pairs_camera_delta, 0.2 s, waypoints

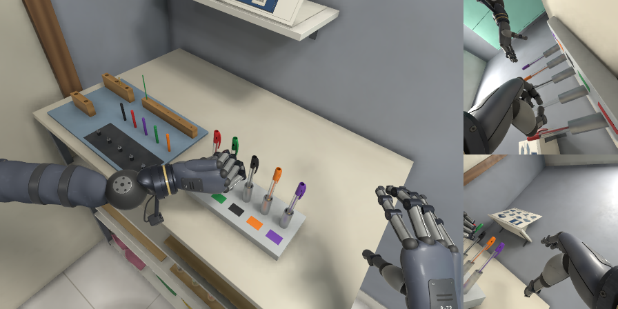R 227 112 433, -10 -37 92, 4 -93 -37, 96, tips 15 -12 123, 21 106 124, 4 106 125, -13 107 122, -28 104 102. L 7 7 585, 57 -53 63, -82 -34 46, 0, tips 17 -36 106, 19 -54 108, 7 -44 64, -10 -42 58, -22 -41 52. Base. Camera 553, 8 -68 -72

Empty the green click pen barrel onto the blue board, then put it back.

R: position x=+0 y=+0 z=+0 thumb thumb_x=+0 thumb_y=+0 thumb_z=+0 index index_x=+0 index_y=+0 index_z=+0 middle middle_x=+0 middle_y=+0 middle_z=+0 ring ring_x=+0 ring_y=+0 ring_z=+0 little little_x=+0 little_y=+0 little_z=+0 | L: position x=-1 y=+7 z=+8 rotation rx=+0.3 ry=-0.1 rz=+0.1 grip=+1 thumb thumb_x=+1 thumb_y=-4 thumb_z=-2 index index_x=+1 index_y=+4 index_z=-2 middle middle_x=+0 middle_y=+0 middle_z=+1 ring ring_x=+0 ring_y=+1 ring_z=+1 little little_x=+1 little_y=+1 little_z=+1 | base forward=+0 left=+0 turn_left=+0.0
